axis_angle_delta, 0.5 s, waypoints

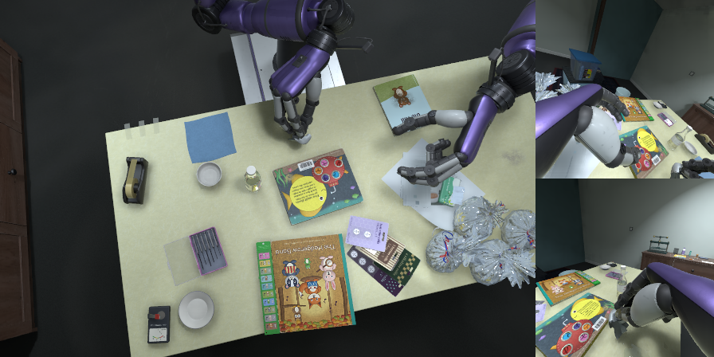R 597 -163 132, 59 -5 -80, 25 -94 24, 0, tips 27 70 218, 41 86 219, 11 90 221, -18 75 98, -39 73 89. L 758 94 223, -15 -83 -53, -98 17 0, 95, tips 27 -22 217, 41 -143 220, 11 -143 219, -17 -70 115, -37 -68 104. Camera 985 -352 1157, -24 6 -97, 22 98 0

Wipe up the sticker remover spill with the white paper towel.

right position: 0.0 0.0 0.0; thumb: 0.1 1.9 -0.7; index: -0.2 -0.7 -0.3; middle: -0.1 -1.1 -0.5; ring: -0.1 0.0 0.0; little: 0.1 0.1 0.0
left rotation: 0.29 -0.19 0.94 0.1; gripper: 9.5; thumb: 0.0 0.0 0.0; index: 0.0 0.0 0.0; middle: 0.0 0.0 0.0; ring: 0.0 0.0 -0.1; little: 0.0 0.1 0.0
